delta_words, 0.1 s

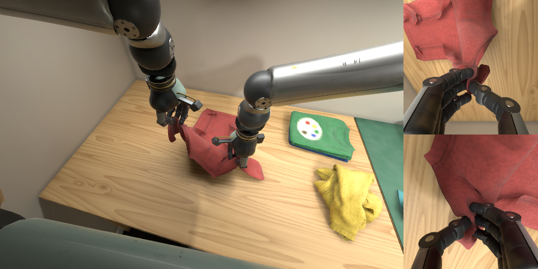R 126 533 305, 1 100 2, -12 -2 99, 2, tips 0 -8 143, 23 7 145, 0 12 146, -23 6 145. L -83 376 351, 2 98 18, -56 16 -81, 0, tips 0 6 143, 23 -5 145, 0 -11 147, -23 -4 145. Base. Head 10 52. Camera 600, 0 79 61, 100 0 0

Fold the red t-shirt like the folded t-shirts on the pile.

R right 5 up 20 tipnear 1 close 2t500506497i500499499m500493498r500498499 L right 0t500495498i500500500m500507498r500500500 B500500500
